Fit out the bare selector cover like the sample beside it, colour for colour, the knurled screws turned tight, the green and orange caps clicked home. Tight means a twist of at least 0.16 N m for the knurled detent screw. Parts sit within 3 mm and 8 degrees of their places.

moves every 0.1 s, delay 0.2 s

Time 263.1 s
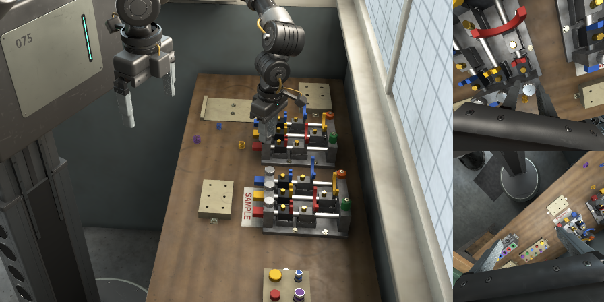C539 R467645456500600500552500585110e442551402 L530726540499600500449500414033e515634594

L499500499500441500500
L500500500500441500500
L500499500501441499500
L500500500501441500500
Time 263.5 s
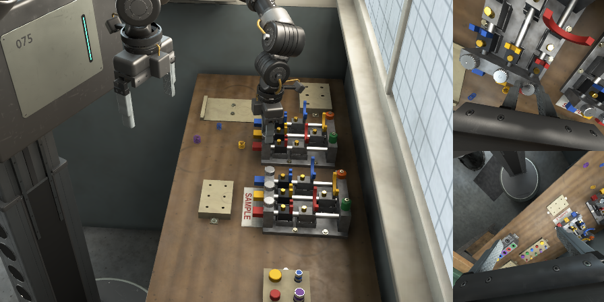C539 R467645456500600500552500585110e442551402 L530726540499600500528500404033e515635593

L499500500501440500500e501498500
L500499500500440500500
L500499500500440499500
L500500500501441500500
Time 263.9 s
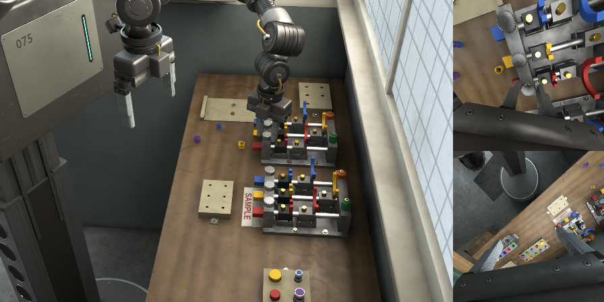C539 R467645456500600500552500585110e442551402 L530726540500600500590501455033e515635594

L499500500501441500500
L500500500501441500500
L500500499500440500500
L500500499500441500500
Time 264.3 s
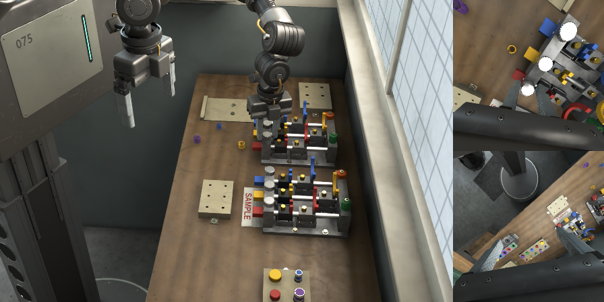C539 R467645456500600500552500585110e442551402 L530725540500600501593500536033e515635594

L499499500500441500500
L499499500501441499500e501498500
L499500500501452500467
L500500499500475500500
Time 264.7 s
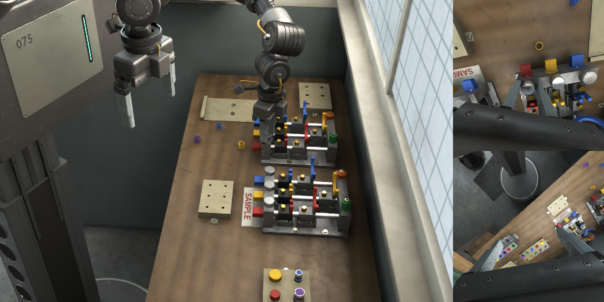C539 R467645456500600500552500585110e442551402 L530725540500600500537500593033e515636594

hold
hold
hold
hold
